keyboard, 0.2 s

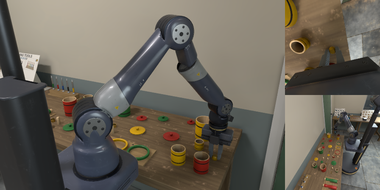R 271 608 804, 0 100 0, 86 0 -51, 22. Base. Camera 1432, -1 38 92, 100 4 0

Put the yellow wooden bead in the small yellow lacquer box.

> r19 x10
